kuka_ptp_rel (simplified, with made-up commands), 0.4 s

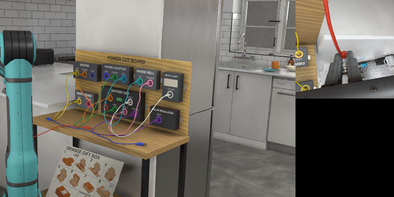R joints -71 -4 113 -48 32 62, 372 627 163, 59 52 -61, -66 75 0, 10. Camera -526 -1259 545, 68 70 -20, 72 -69 4

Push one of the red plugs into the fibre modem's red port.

PTP_REL {A1 4.47, A2 -4.16, A3 3.94, A4 -3.32, A5 4.53, A6 6.42}
GRIP(0.3)
